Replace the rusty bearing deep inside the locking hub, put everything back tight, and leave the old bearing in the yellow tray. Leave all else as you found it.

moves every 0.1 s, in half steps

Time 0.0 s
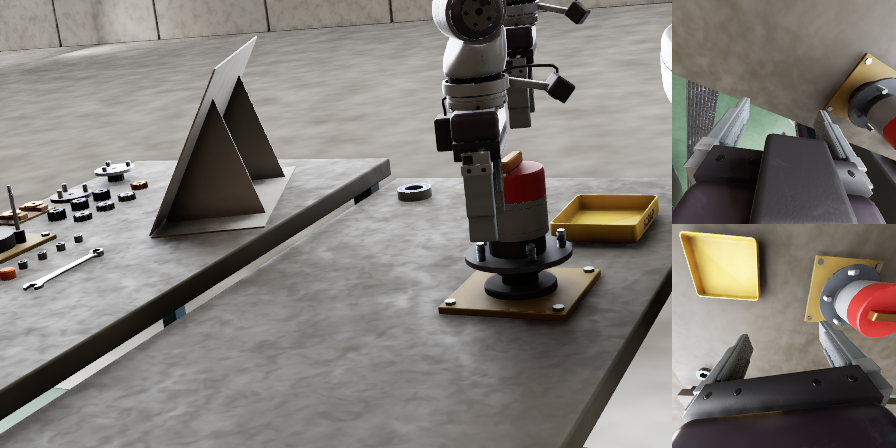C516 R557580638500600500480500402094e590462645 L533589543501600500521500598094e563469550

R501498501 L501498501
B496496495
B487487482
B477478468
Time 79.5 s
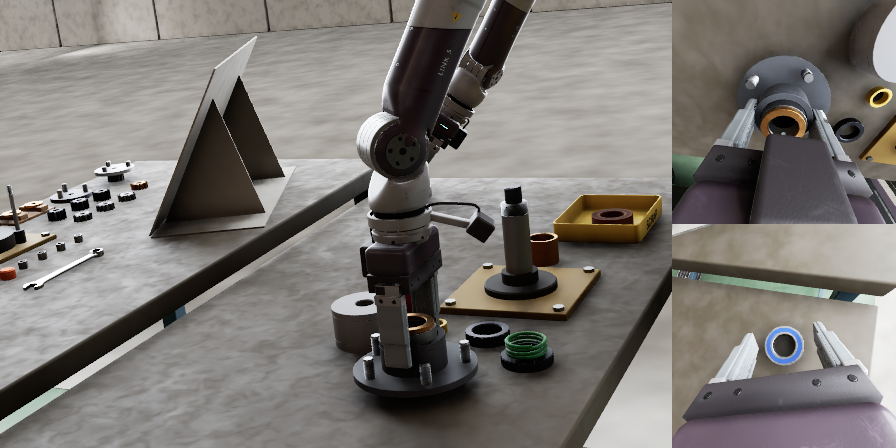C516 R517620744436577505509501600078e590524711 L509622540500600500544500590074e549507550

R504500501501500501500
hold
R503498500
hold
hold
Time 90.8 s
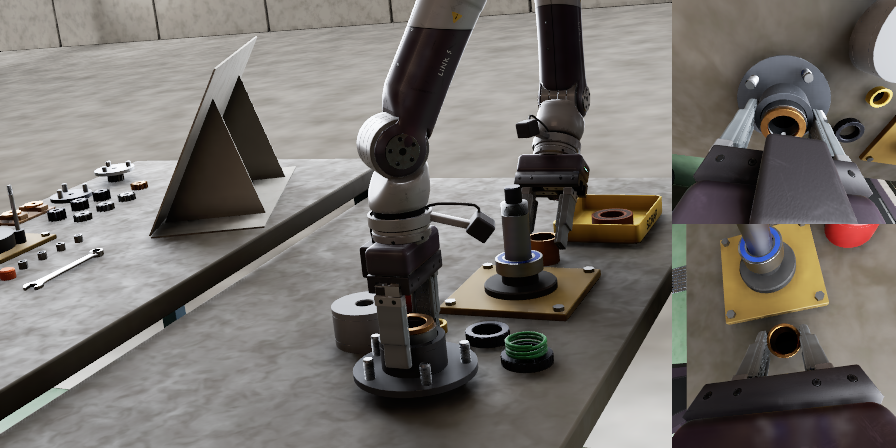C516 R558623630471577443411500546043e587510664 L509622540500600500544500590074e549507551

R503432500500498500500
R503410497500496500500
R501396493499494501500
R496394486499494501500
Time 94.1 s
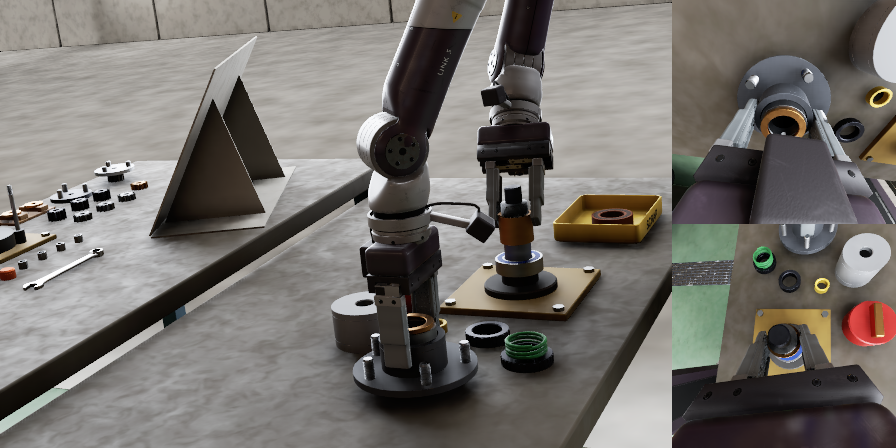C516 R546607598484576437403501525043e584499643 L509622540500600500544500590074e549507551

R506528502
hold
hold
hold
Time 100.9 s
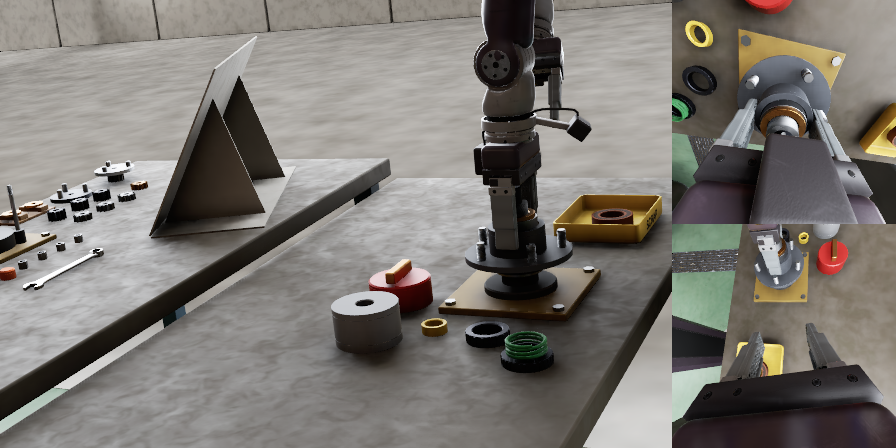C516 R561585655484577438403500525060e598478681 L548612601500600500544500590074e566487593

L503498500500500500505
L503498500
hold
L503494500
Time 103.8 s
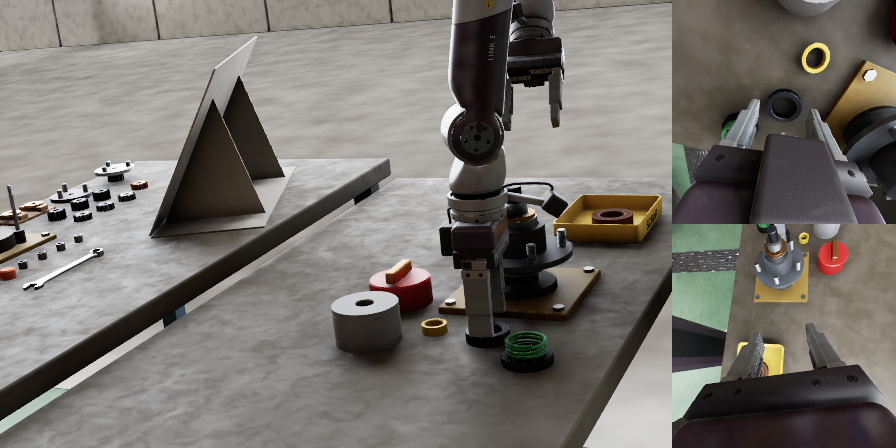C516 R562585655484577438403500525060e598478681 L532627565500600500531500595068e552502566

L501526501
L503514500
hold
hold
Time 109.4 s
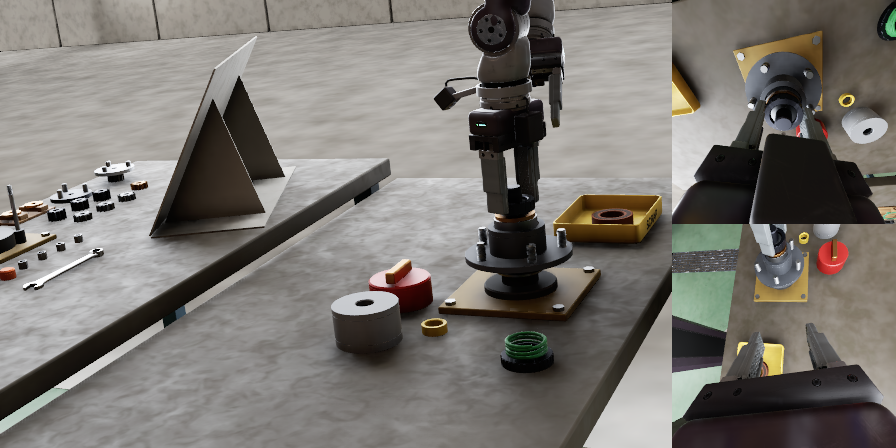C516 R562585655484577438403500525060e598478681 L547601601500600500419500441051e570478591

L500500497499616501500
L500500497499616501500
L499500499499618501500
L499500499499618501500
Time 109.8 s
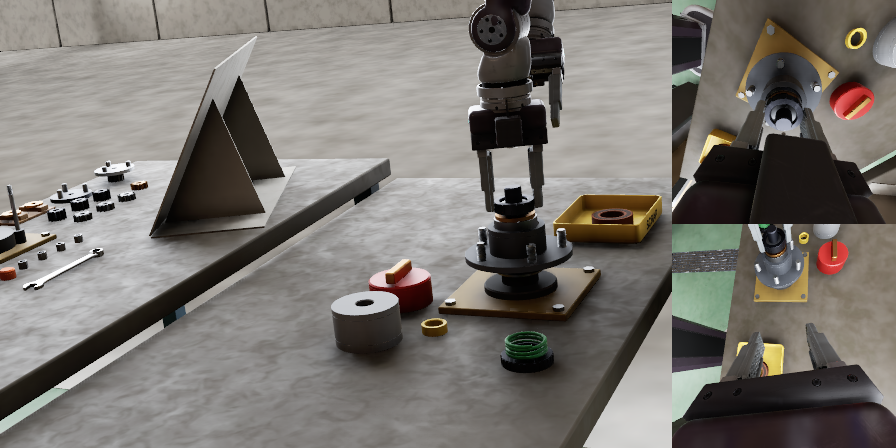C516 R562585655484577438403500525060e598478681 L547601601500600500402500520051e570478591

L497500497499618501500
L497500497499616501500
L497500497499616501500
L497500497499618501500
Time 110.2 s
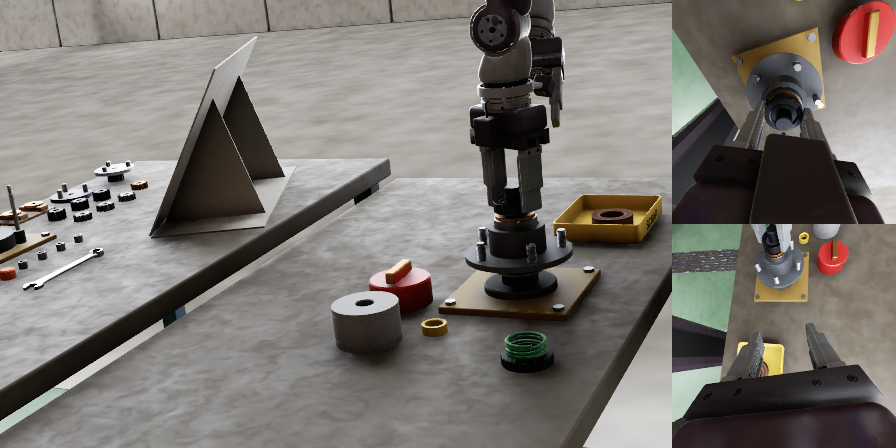C516 R562585655484577438403500525060e598479681 L548601601500600500449500586051e570478591

L497500497499616501500
L496500499499618501500
L496500499500616503500
L496500499500618503500
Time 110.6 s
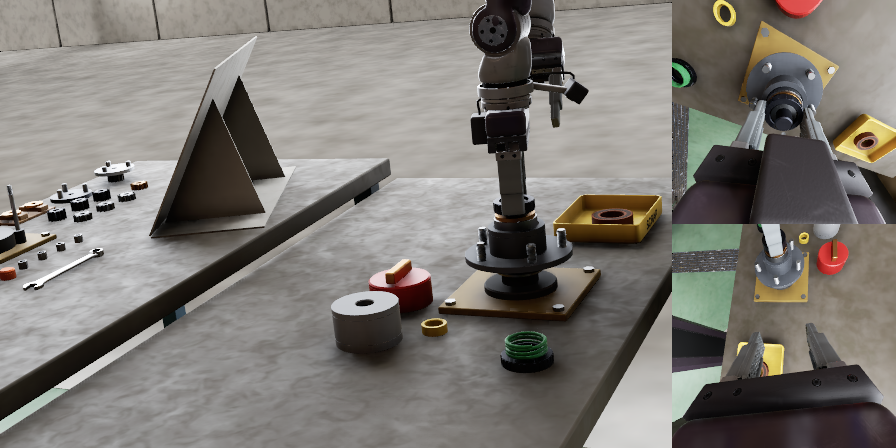C516 R562585655484577438403500525060e598479681 L548601600501600500530500595051e570478591

L497500500500616503500
L497500500500616503500
L497500500500618503500
L497500500500618503500
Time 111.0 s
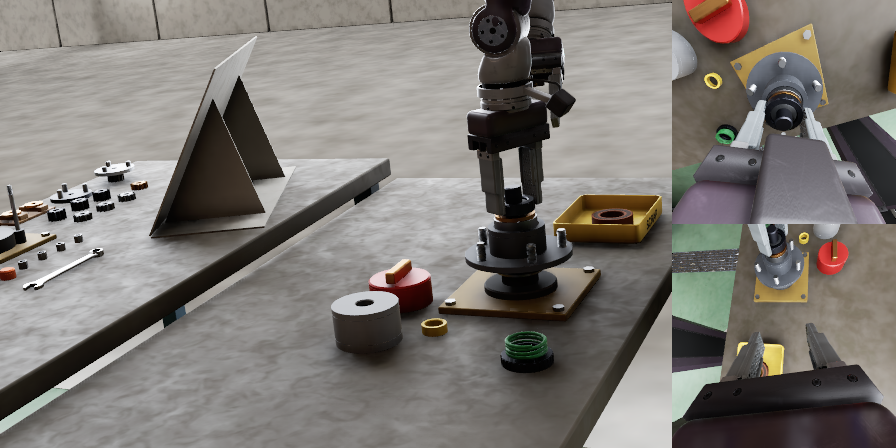C516 R562585655484577438403500525060e598479681 L547601600501600500591499543051e570478591

L497500500500618503500
L497500500500616503500
L499500501500616503500
L499500501500618503500
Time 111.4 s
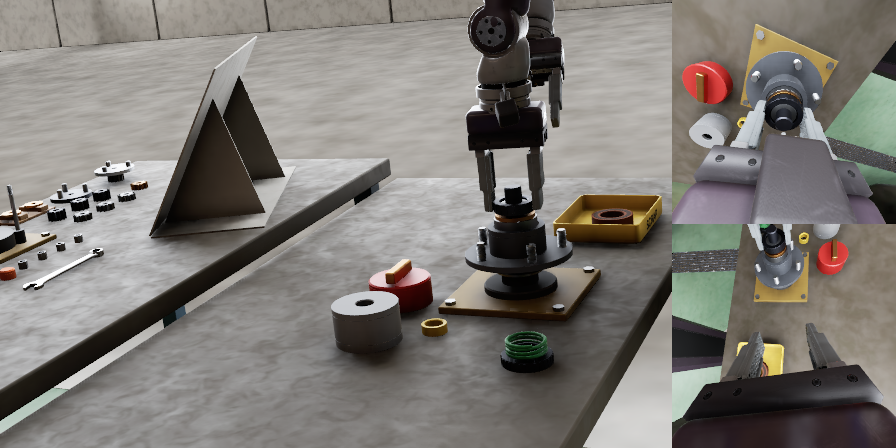C516 R562585655484577438403500525060e598479681 L547601600501600500596499472051e570478591

L499500501500618503500
L499500501500618503500
L500500500500616503500
L500500500500616503500
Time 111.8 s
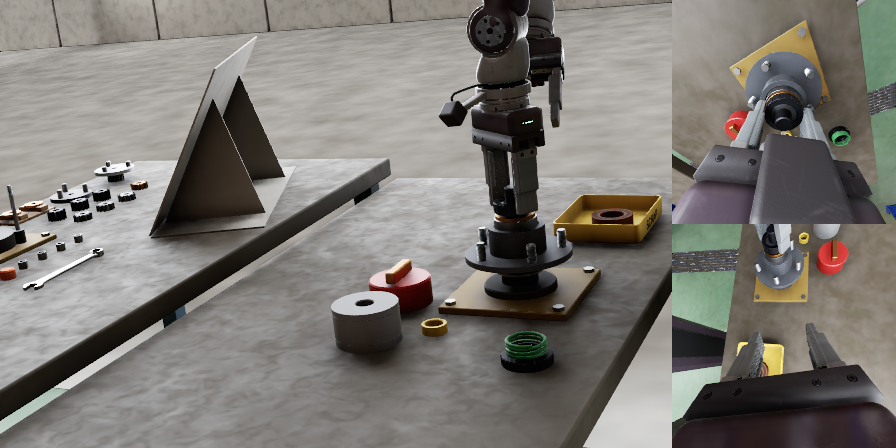C516 R562585655484577438403500525060e598478681 L547601600501600499534499406051e570479591

L500500500501610501500
L500500500501572501500
hold
L500500500501506501500
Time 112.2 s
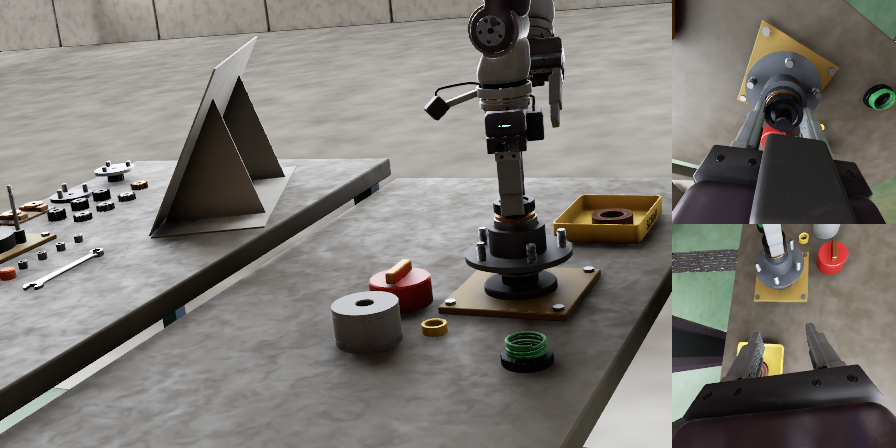C516 R562585655484577438403500525060e598478681 L547601601501600499482500402051e570478591

hold
L501498499500500500500
hold
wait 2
L501498499500498500513
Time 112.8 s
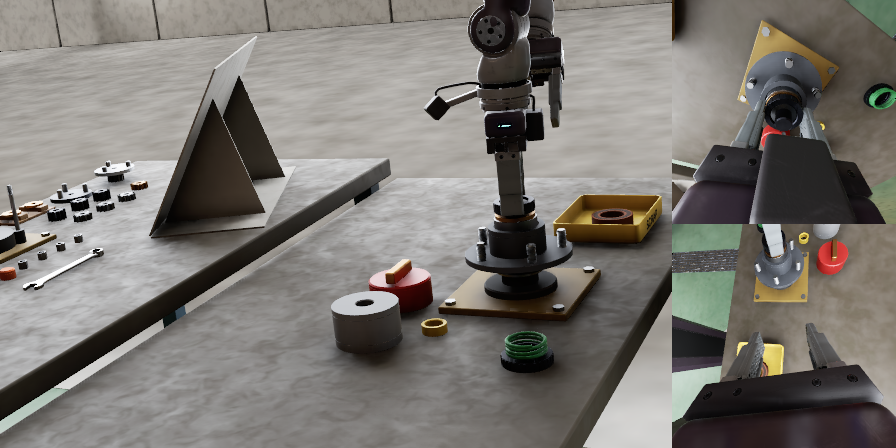C516 R562585655484577438403500525060e598478681 L547601601500600499482500402051e570478591

hold
L501498499500500500500
hold
L503500500500498500500
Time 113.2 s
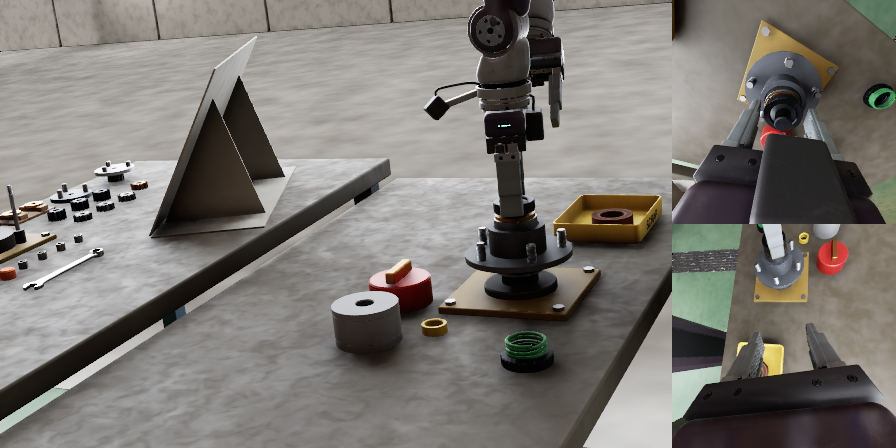C516 R561585655484577438403500525060e598478681 L547601600501600499482500402064e570478591

L503500500501464501500
L500500500501418501500
L500498500501392499500
L500498500501384499500
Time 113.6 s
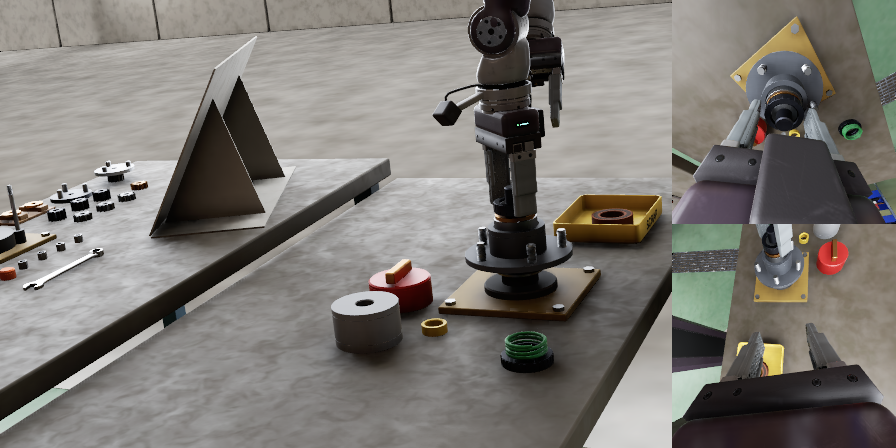C516 R562585655484577438403500525060e598478681 L547601601501600500539500408064e570479591

L501500499500384500500
L501500499500384500500
L503498500500384500500
L503498500500382500500
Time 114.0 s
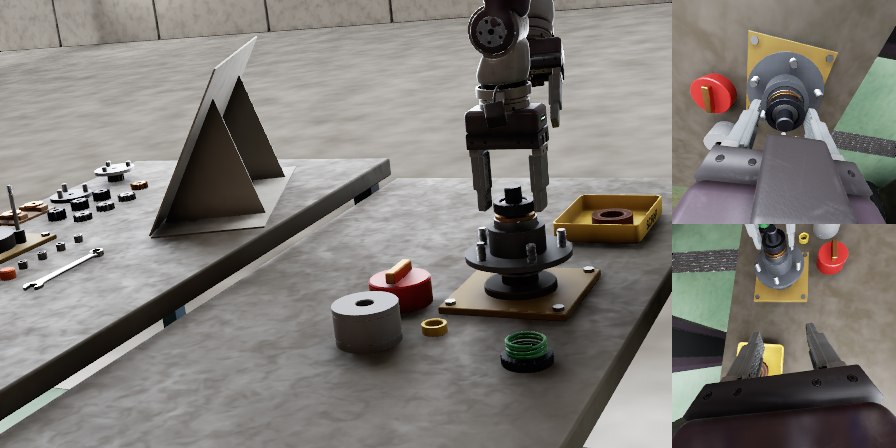C516 R561585655484577438403500525060e598478681 L547601601500600500595500467064e570478591

L501498499500382500500
L501498499501386501500
L501498499503384500500
L503500500501384499500
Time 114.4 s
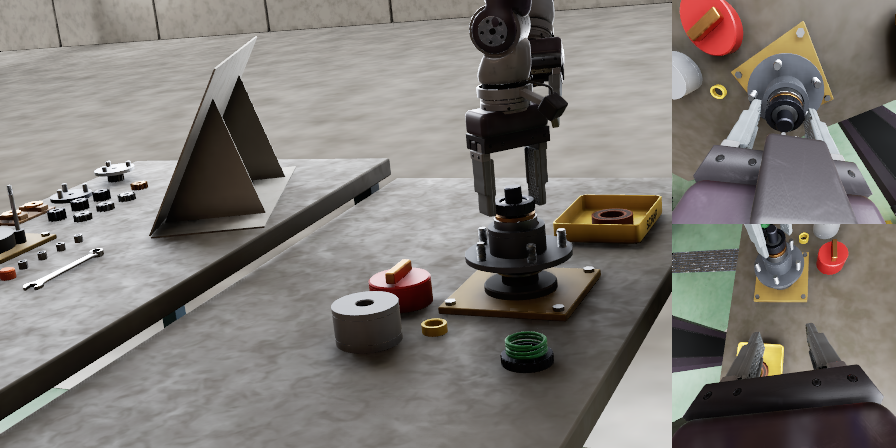C516 R562585655484577438403500525060e598478681 L547601600500600501588500548064e570478591

L501500499501384499500
L501498499500384500500
L503498500500384500500
L503498500500384500500
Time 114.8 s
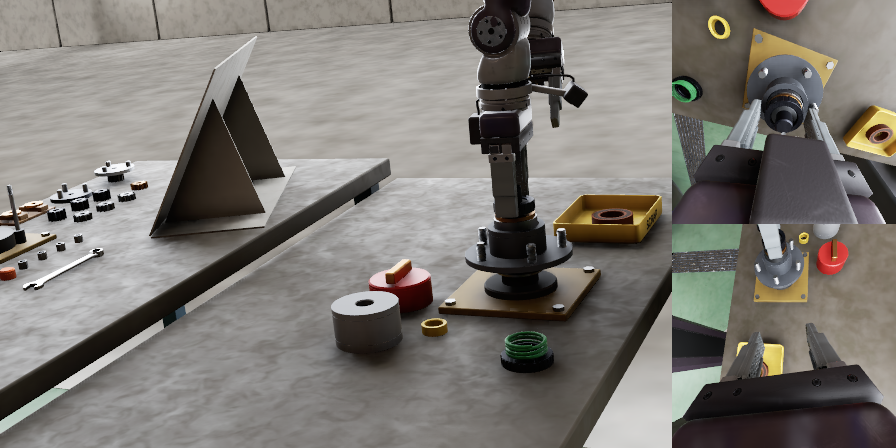C516 R561585655484577438403500525060e598478681 L547601601500600500523500597064e570478591

L503500500501384499500
L501498499503386500500
L501498499501384501500
L501498499500384500500
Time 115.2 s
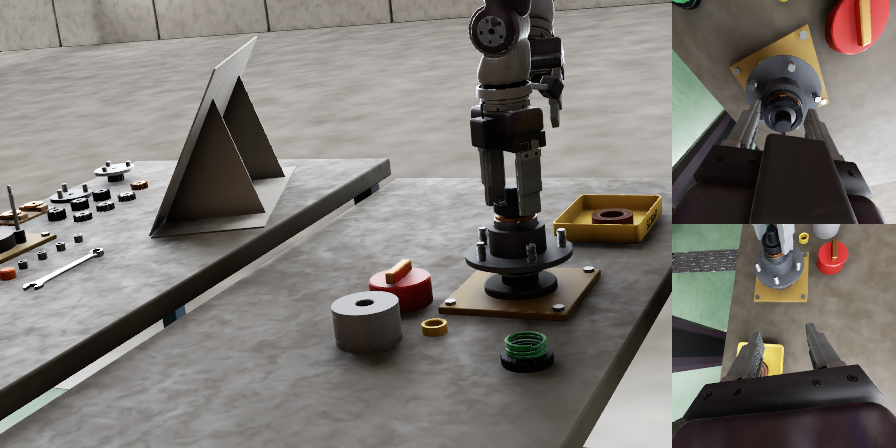C516 R561585655484577438403500525060e598478681 L547601600500600500444500583064e570478591

L503500500500384500500
L503500500500382500500
L503498500503384500500
L500498500503384500500
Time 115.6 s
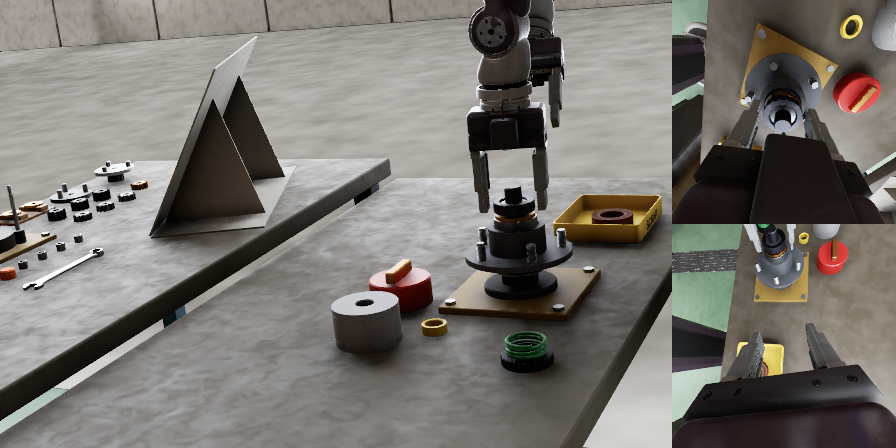C516 R561585655484577438403500525060e598478681 L547601600500600500401500514064e570479591

L501498499500386500500
L501498499500384500500
L503498500500384500500
L501498499500386500500
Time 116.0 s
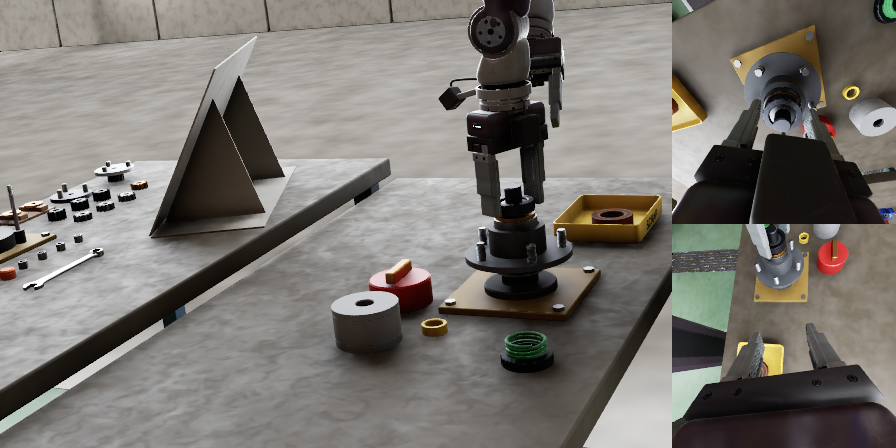C516 R561585655484577438403500525060e598478681 L547601600501600500423500436064e570478591

L500498500500424500500
L500498500501466501500
hold
L503500500500500500500
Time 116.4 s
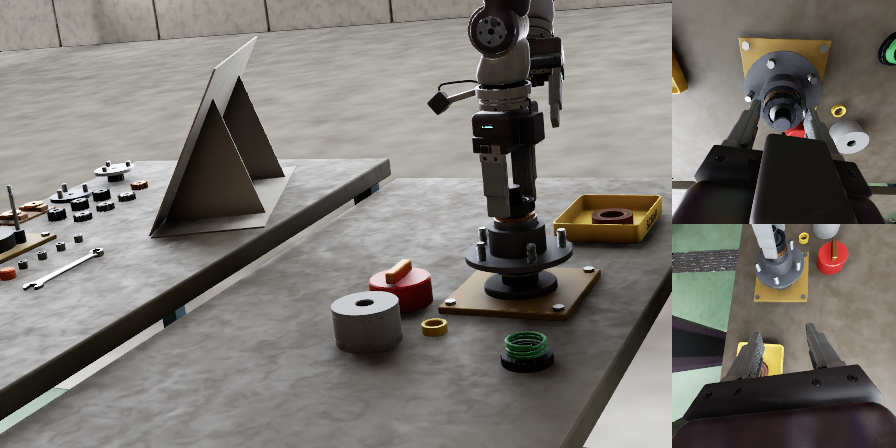C516 R561585655484577438403500525060e598478681 L547601600500600500442500419064e570478591

hold
L501498499500502500477
hold
L501498499
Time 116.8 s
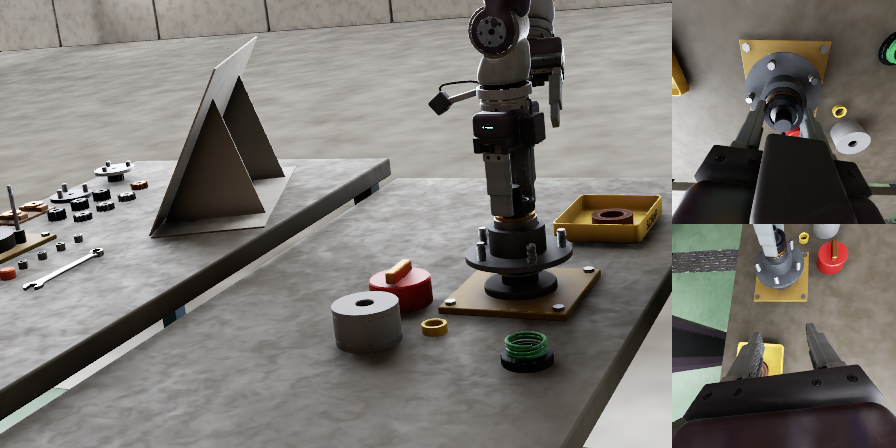C516 R562585655484577438403500525060e598478681 L547601601501600500441500419051e570479591

hold
L499498499500502500500
L499498499500536500500
L499498499499582501500
L499498499499610501500
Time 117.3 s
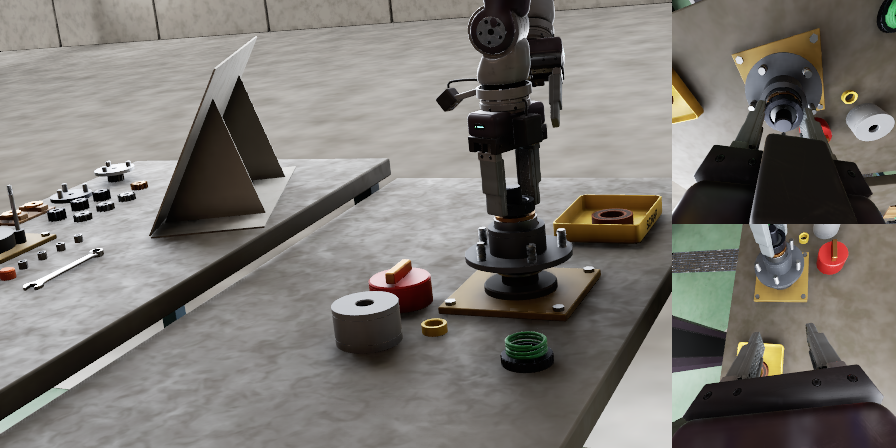C516 R562585655484577438403500525060e598478681 L547601601501600500416500446051e570479591

L500498497500616503500
L499498499500618503500
L499498499499618501500
L499498499499616501500
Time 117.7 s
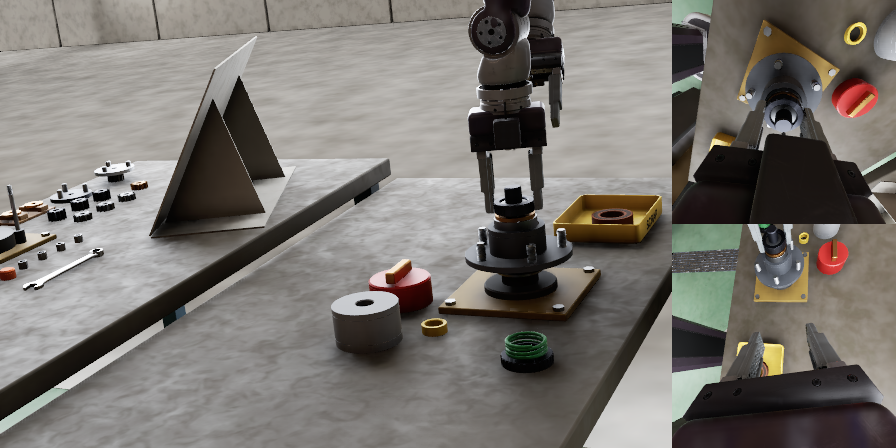C516 R562585655484577438403500525060e598478681 L547601601501600499403501526051e570479591

L497498497500618503500
L497498497500618503500
L497498497500618503500
L497498497500616503500
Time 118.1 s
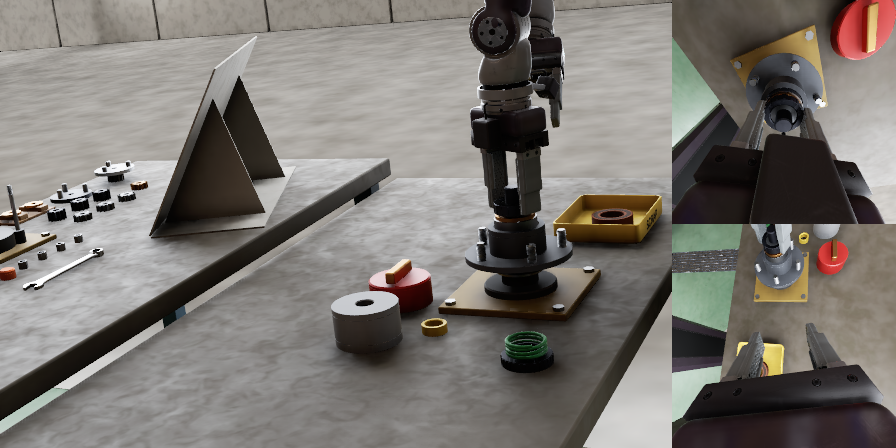C516 R562585655484577438403500525060e598478681 L547602601500600500454500589051e570479591

L497498497500618503500
L497498497500618503500
L496498499499616501500
L497498500499616501500
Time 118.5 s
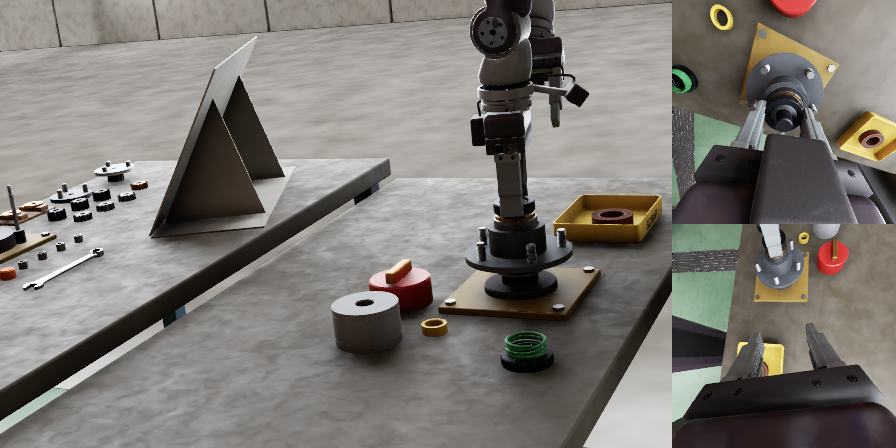C516 R562585655484577438403500525060e598478681 L547602600500600500535500594051e570479591

L497498500500618503500
L497498500500618503500
L497498500499618501500
L497498500499618501500
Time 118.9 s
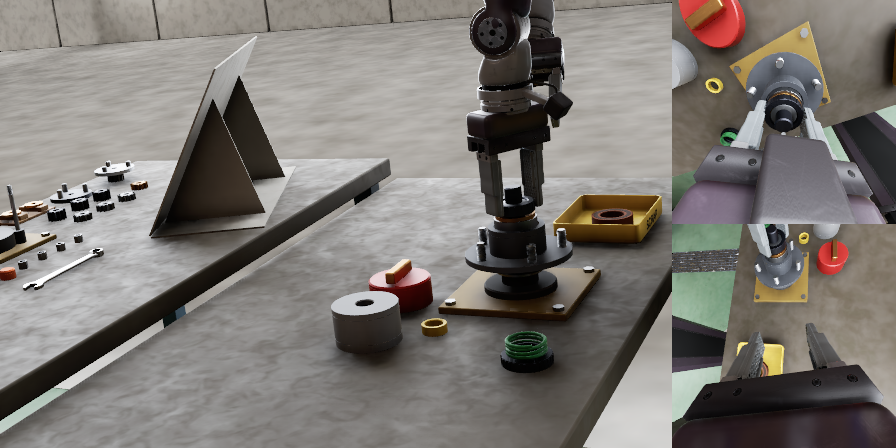C516 R562585655484577438403500525060e598478681 L547602600501600500593499537051e569479591

L497498500500616503500
L497498500500618503500
L497498500500618503500
L497498500500618503500
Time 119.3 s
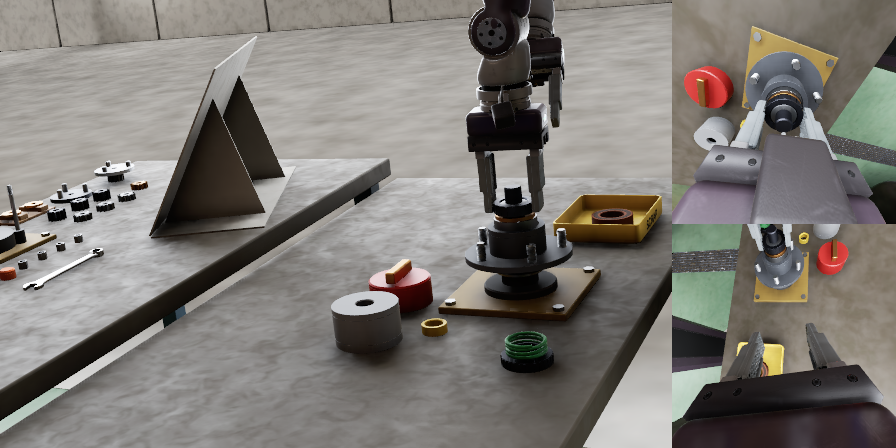C516 R562585655484577438403500525060e598478681 L547602600501600500590499456051e569479591

L499498501500618503500
L500498500500618503500
L500498500500618503500
L500498500501618501500
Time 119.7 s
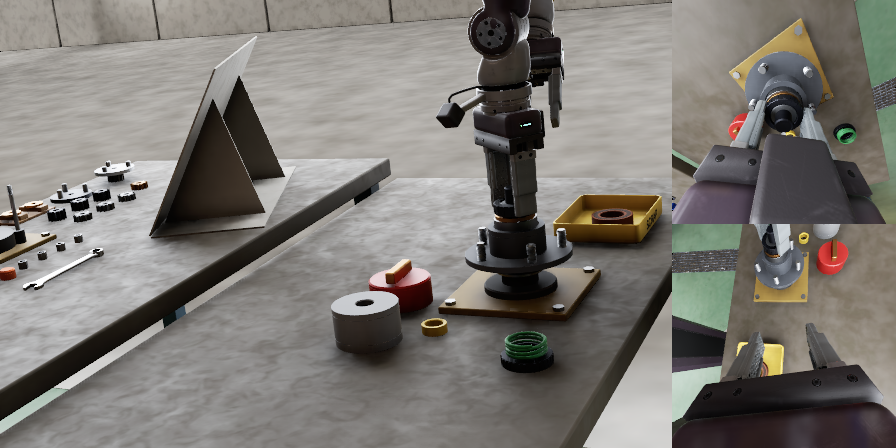C516 R561585655484577438403500525060e598478681 L547602600501600500527499404051e569479591

L500498500501612501500
L500498500501578501500
L500498500501536501500
hold
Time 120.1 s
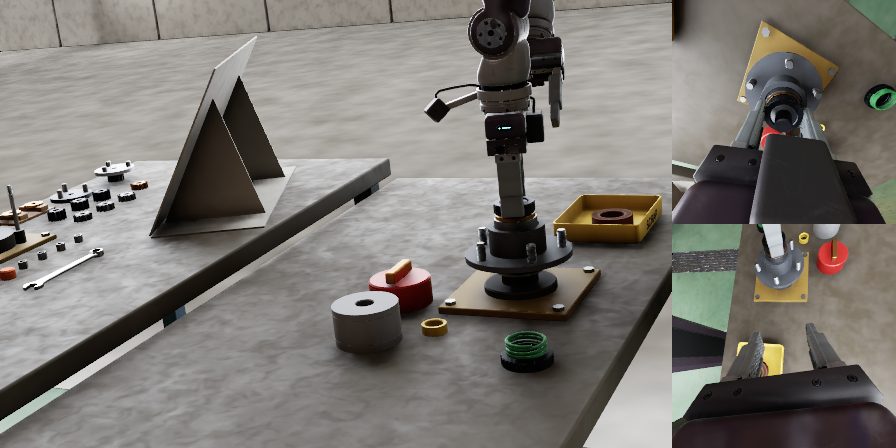C516 R562585655484577438403500525060e598478681 L547602601501600500482500402051e569479591

hold
L499498499501498501512
hold
hold
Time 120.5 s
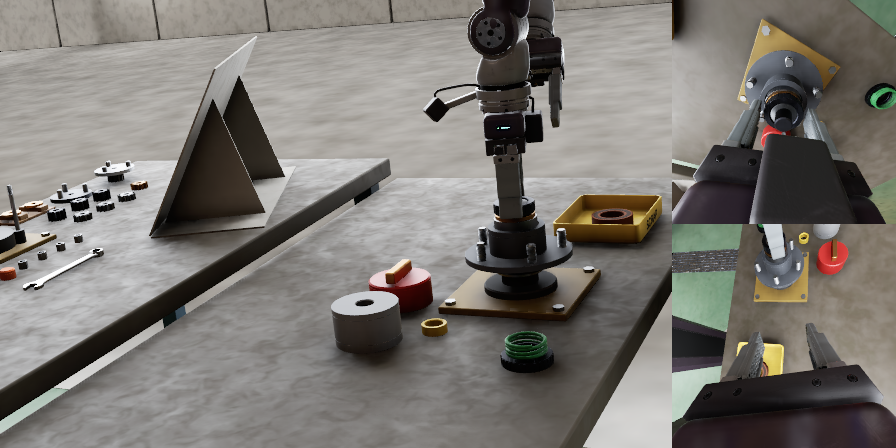C516 R562585655484577438403500525060e598478681 L547602601500600500482500402063e569479591

L503498500500500500500
L504498498500498500500
L503498500500462500500
L503500500500418500500
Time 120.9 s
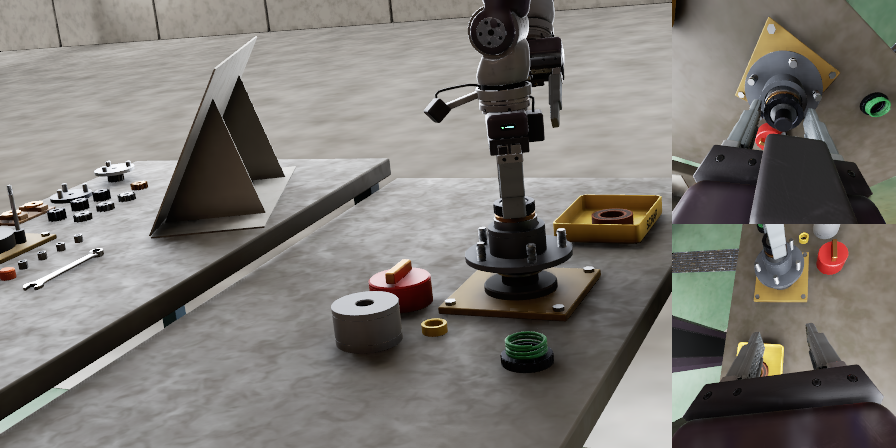C516 R562585655484577438403500525060e598478681 L547602601500600500500500400063e569479591

L503500500500392500500
L501498499500386500500
L501498499501382501500
L501498499501382501500
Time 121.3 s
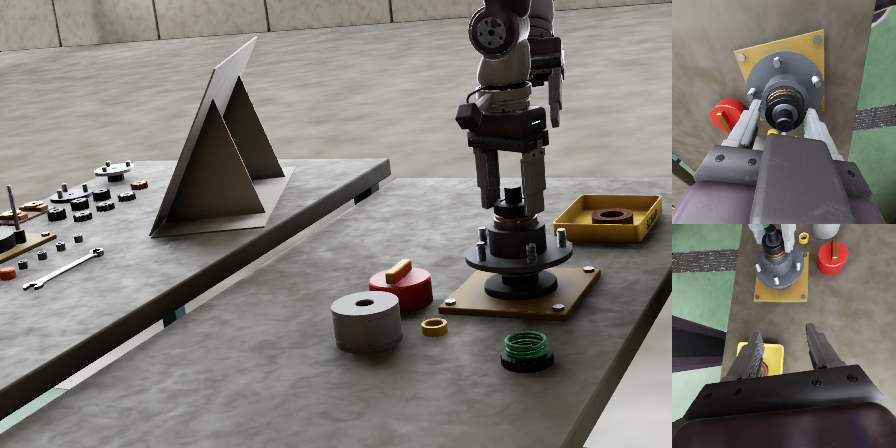C516 R561585655484577438403500525060e598478681 L547602601500600500573500432063e570479591

L503500500501386499500
L503498500501386499500
L501498499501384499500
L501498499500384500500
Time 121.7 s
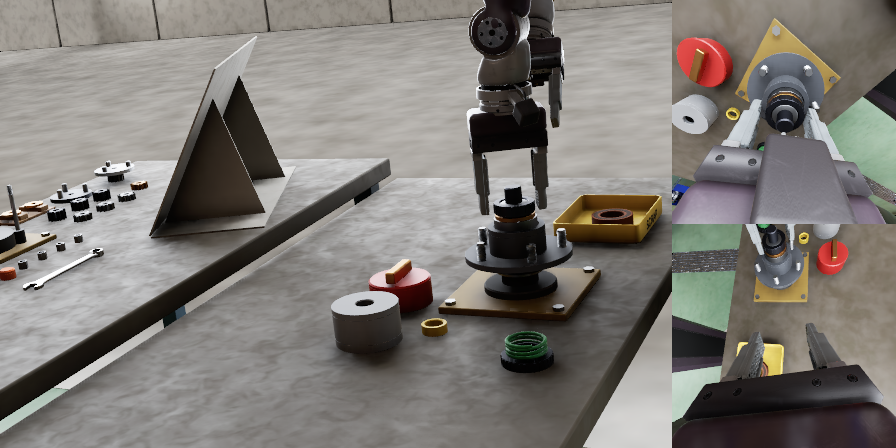C516 R561585655484577438403500525060e598478681 L547602601500600500600500497063e569479591

L501500499500384500500
L503498500500384500500
L503498500501382499500
L501498499503384500500
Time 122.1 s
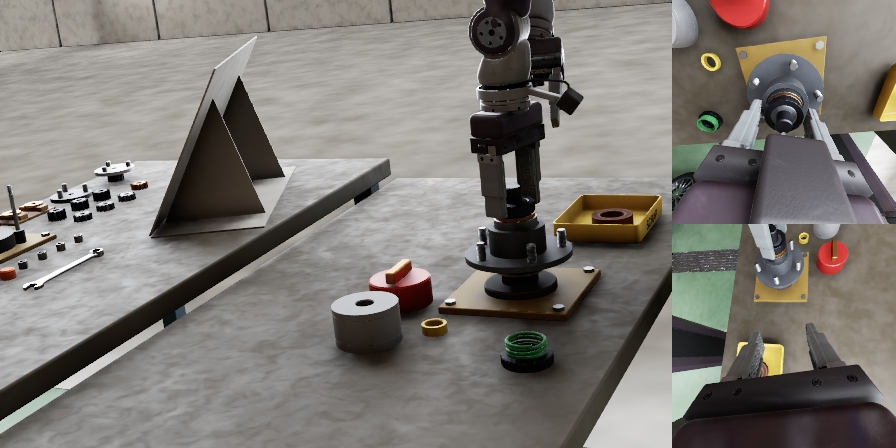C516 R562585655484577438403500525060e598478681 L547602601500600500561500580063e570479591

L500500500501384501500
L501498499500384500500
L503498500501384499500
L501498499501384499500
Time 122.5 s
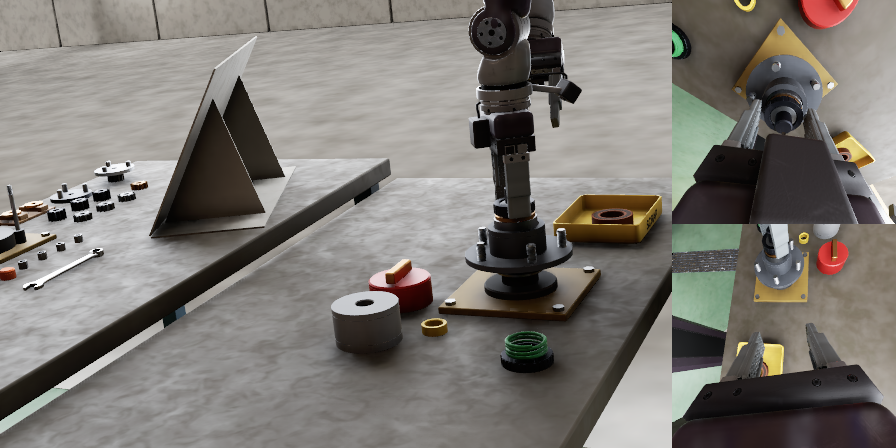C516 R562585655484577438403500525060e598478681 L547602600500600500482500598063e569479591

L501498499500386500500
L501498499500384500500
L501498501501386501500
L501498501501384501500
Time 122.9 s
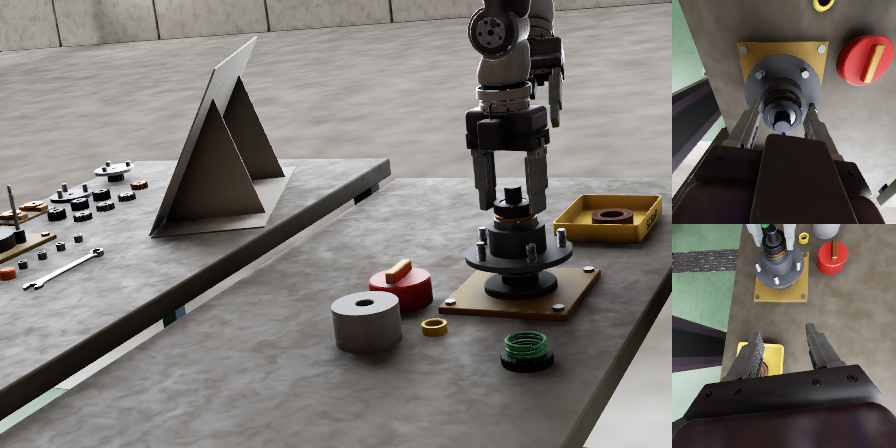C516 R561585655484577438403500525060e598478681 L547602601500600500415500553063e569479591

L503498500500382500500
L501500499501384499500
L501500499503384500500
L501498499501384501500
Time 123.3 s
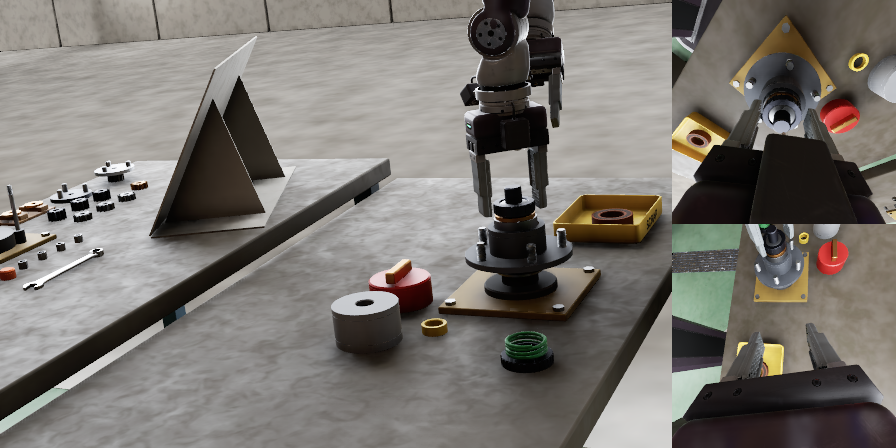C516 R561585655484577438403500525060e598478681 L547602600500600500404500473063e569479591

L503498500500386500500
L503498500500386500500
L503498500500420500500
L501498499500466500500
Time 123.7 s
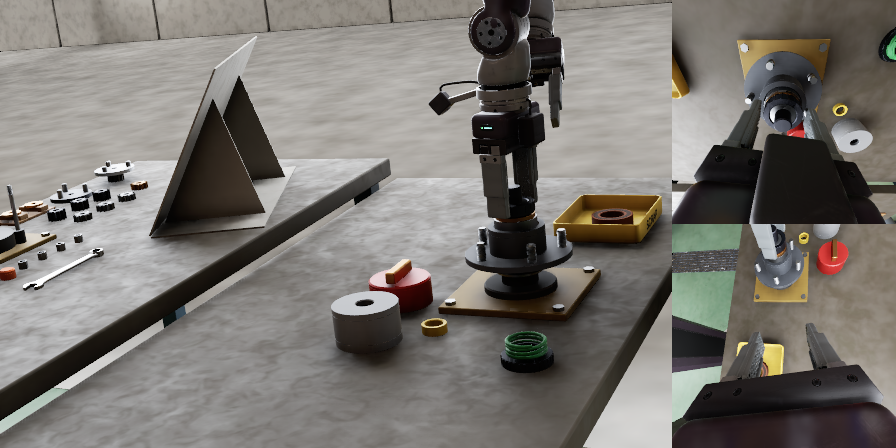C516 R562585655484577438403500525060e598478681 L547602601500600500441500419063e569479591

hold
hold
L503500500500502500478
hold
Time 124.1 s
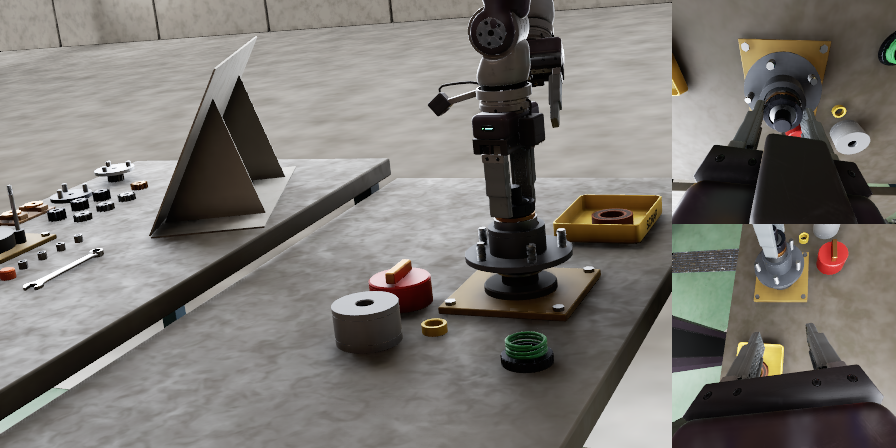C516 R562585655484577438403500525060e598478681 L547602601501600500441500419051e569479591

hold
L499498499
L499498499500502500500
L499498499500536500500
L499498499500582503500
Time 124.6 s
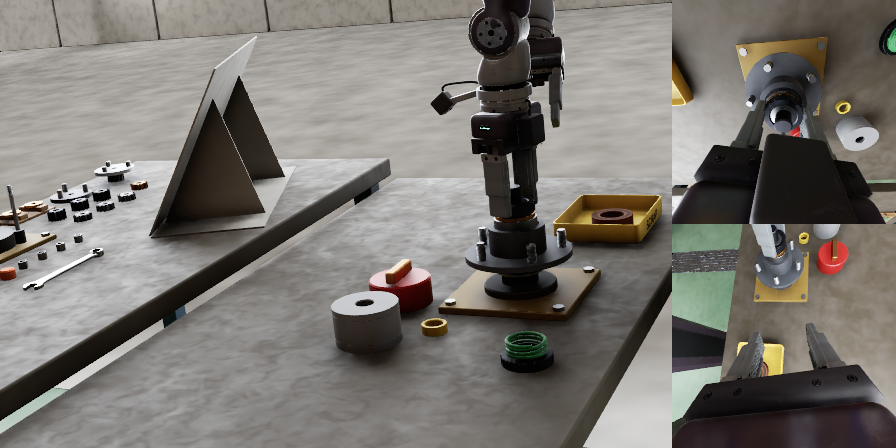C516 R562585655484577438403500525060e598478681 L547602601501600500428500430051e569479591

L499498499500610503500
L499498499499616501500
L499498499499618501500
L499498499499616501500
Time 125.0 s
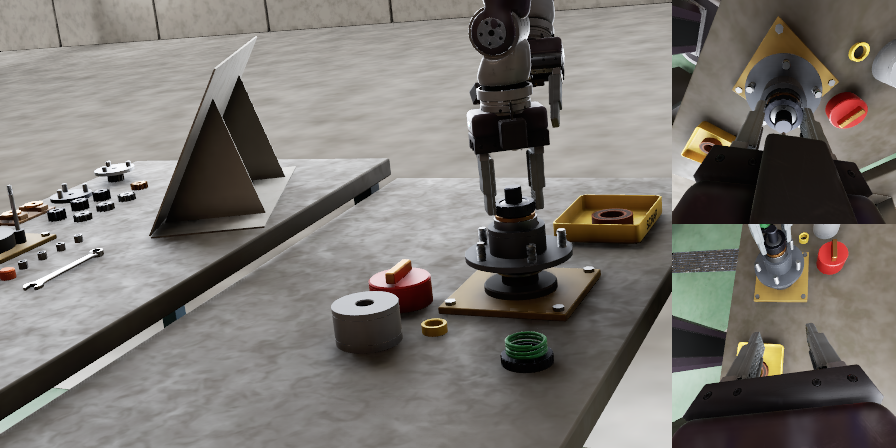C516 R562585655484577438403500525060e598478681 L547602601501600500400501506051e569479591

L499498499500618503500
L499498499500618503500
L499498499500618503500
L499498499500618503500
